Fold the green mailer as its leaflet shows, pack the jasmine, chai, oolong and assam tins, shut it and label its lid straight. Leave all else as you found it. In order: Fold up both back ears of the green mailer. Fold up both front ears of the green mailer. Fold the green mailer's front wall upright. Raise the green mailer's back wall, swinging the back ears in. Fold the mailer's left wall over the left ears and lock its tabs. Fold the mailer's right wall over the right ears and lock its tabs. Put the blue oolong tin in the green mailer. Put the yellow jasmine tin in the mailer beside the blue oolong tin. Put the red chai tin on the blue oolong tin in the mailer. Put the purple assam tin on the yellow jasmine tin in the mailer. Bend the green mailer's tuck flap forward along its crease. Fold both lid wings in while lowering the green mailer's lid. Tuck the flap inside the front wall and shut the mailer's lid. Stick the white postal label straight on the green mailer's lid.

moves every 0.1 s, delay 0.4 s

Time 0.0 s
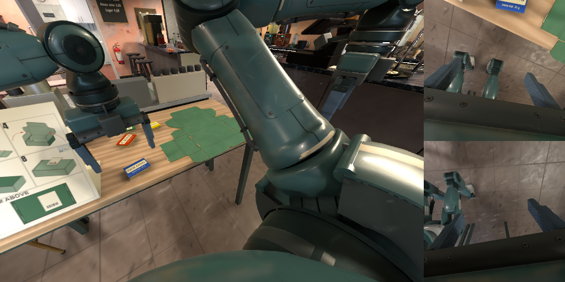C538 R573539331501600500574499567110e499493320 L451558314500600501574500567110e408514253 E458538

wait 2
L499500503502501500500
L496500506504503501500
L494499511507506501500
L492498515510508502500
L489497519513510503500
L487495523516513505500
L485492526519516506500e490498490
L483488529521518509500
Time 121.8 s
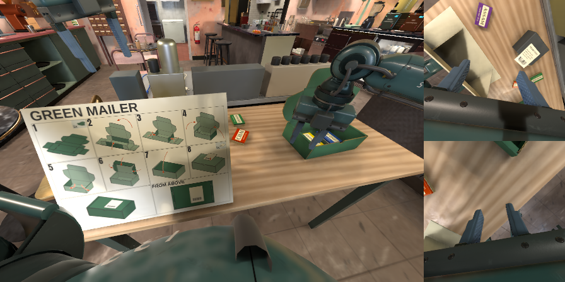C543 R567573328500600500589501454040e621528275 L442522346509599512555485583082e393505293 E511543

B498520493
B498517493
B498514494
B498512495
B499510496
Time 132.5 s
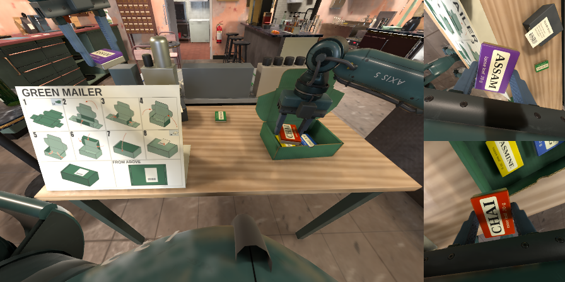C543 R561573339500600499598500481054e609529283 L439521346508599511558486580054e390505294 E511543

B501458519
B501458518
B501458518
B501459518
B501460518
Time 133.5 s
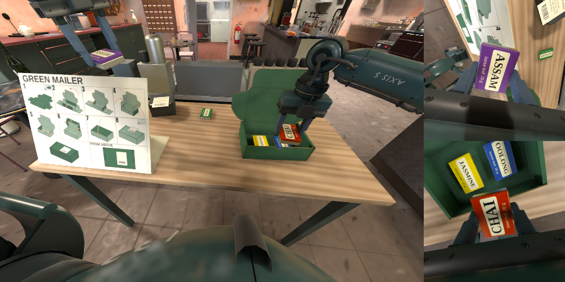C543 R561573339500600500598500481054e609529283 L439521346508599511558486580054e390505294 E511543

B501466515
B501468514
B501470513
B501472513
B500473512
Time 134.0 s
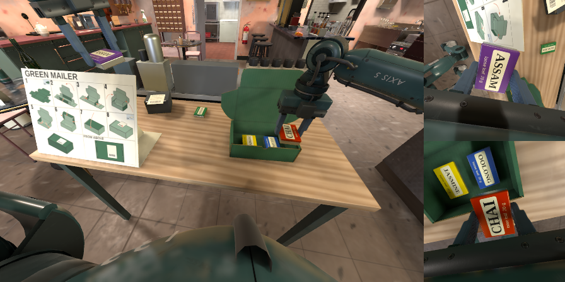C543 R561573339500600500598500481054e609529283 L439521346508599511558486580054e390505293 E511543

B500475511
B501477510
B501479509
B501481508
B500483508
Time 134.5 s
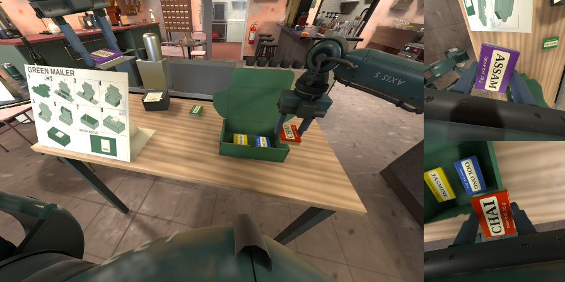C543 R561573339500600499598500481054e610529284 L439521346508599511558486580054e391505293 E511543

B500486507
B500488505
B500490504
B500492504
B500494503
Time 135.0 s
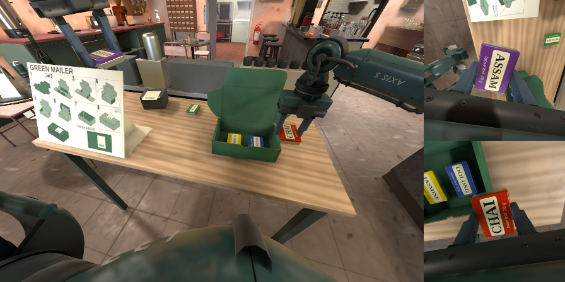C543 R561573339500600500598500481054e610529284 L439520346508599511558486580054e391505293 E511543

B500496501
hold
hold
hold
R483504513 L513516503499507501500
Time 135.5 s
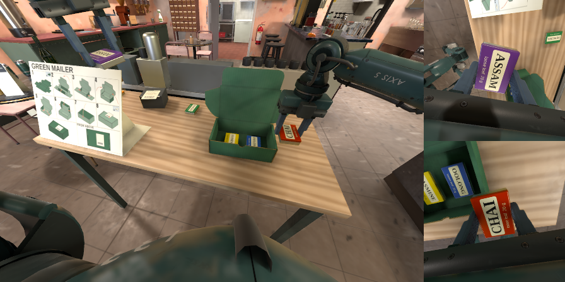C543 R561573339500600500598500481054e610529284 L439521346508599511558486580054e391505293 E511543

R466509526 L527532505499515502500
R456512533500501500500 L533542508498519503500
R460511530 L532541508498519502500
R471508521 L534540506499519502500
R484505512 L533540507499518502500e516505518
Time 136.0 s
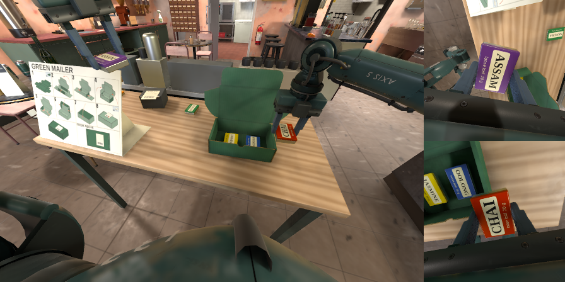C543 R559573341500600500598500480054e609529286 L441522347508599511560487579054e392505294 E511543

R495501505 L533539507499518503500e519503518
L533539507499518503500
L533540507498519502500
R500500500 L532540507498519502500
L532540507499518502500
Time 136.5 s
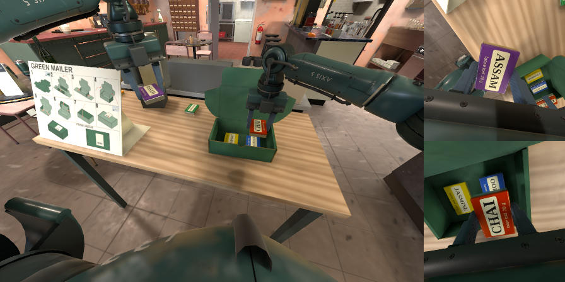C543 R542578353500600500598500480054e591530297 L459546351505600504585493552054e398509303 E511543

L530537506499517502500
L519524504499511502500
L507509501
hold
hold
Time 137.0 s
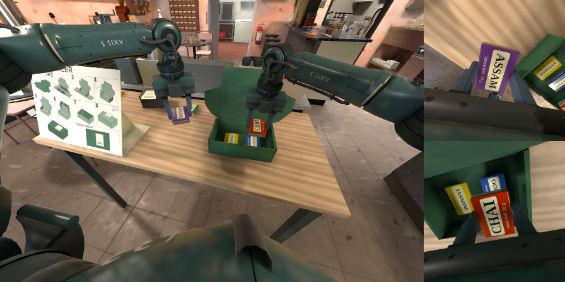C543 R541578354500600500598500480054e591530297 L476566355501600500598499521054e411514314 E511543

hold
hold
R500514502
R500529505
R500536506
R499532505
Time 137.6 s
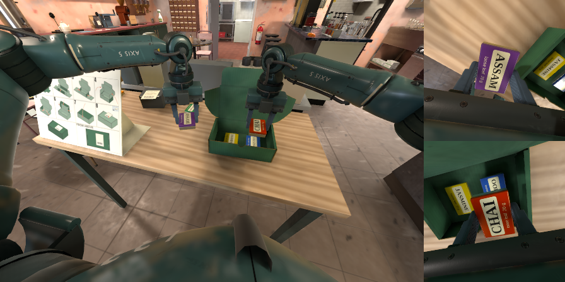C543 R541578354500600500598500480054e591530297 L480571355500600500599500514054e416516317 E511543

R499526503
R500519501
R500510501
R500503500
hold
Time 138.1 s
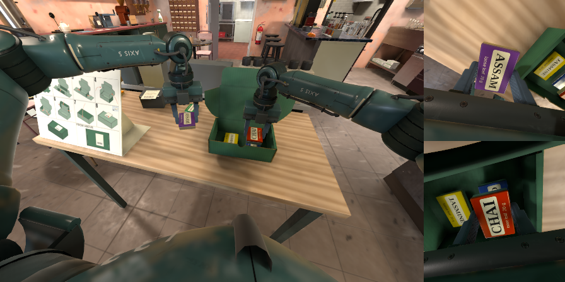C543 R541590356500600500598500480054e590536298 L480570355500600500599500514054e416516317 E511543

hold
R500500500500500500510
hold
hold
hold
